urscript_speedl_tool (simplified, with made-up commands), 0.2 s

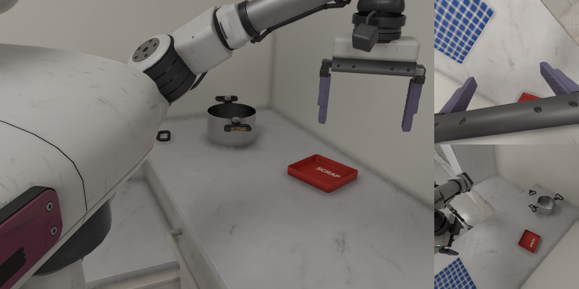R 223 220 611, 0 100 0, -96 0 27, 110. Base. Camera 518, 0 40 92, 100 0 0

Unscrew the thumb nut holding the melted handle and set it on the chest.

speedl(in_tool([0.000, 0.000, 0.000, 0.00, 0.00, 0.00]), a=5)
rq_move(0)
set_base([0.023, 0.011, -0.01])
